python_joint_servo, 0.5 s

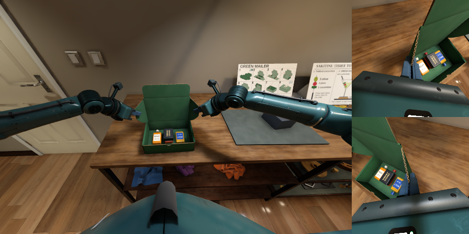R joints 79 53 -86 107 67 -43 22, 558 -139 171, 56 45 -69, 63 -77 1, 2. L joints 84 54 -92 107 69 -41 21, 557 148 171, 55 -45 -70, -63 -77 -1, 2. Torso joints 494. Base. Camera 113 -6 529, 75 -5 -66, -7 -100 0
right.servo_j([1.384, 0.924, -1.505, 1.868, 1.164, -0.758, 0.380])
right.gripper.move(0.002)
left.servo_j([1.461, 0.943, -1.600, 1.866, 1.205, -0.718, 0.370])
left.gripper.move(0.002)
torso.move(0.494)
base.move(0.000, 0.000, 0.000)

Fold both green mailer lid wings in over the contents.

right.servo_j([1.335, 0.814, -1.498, 2.017, 0.665, -1.079, 1.086])
right.gripper.move(0.000)
left.servo_j([1.387, 0.838, -1.555, 2.024, 0.684, -1.044, 1.091])
left.gripper.move(0.000)
